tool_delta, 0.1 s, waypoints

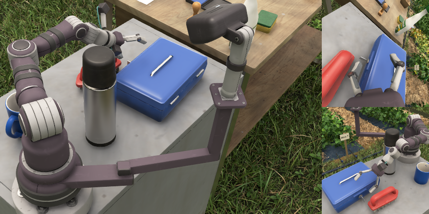R -24 720 964, 53 62 58, 75 -66 1, 73. Camera 1730, 6 70 71, 100 -8 0

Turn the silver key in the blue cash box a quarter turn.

R509517458500500498519
